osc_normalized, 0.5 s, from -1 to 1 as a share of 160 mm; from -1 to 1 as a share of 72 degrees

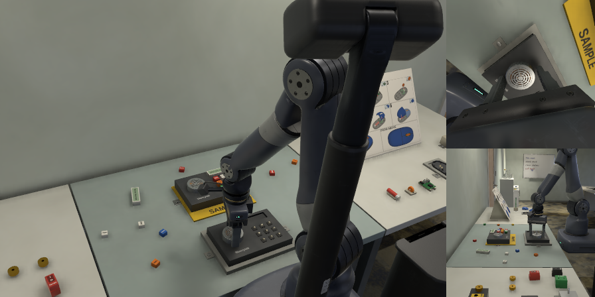R 325 76 51, -1 0 -100, 95 -32 -1, 67. Base. Camera -398 534 869, 73 -42 -54, -47 -88 5

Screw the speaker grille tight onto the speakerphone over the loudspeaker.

[-0.001, 0.000, -0.001, 0.000, 0.003, 0.014, 0.03, 0.000, 0.000, 0.000]
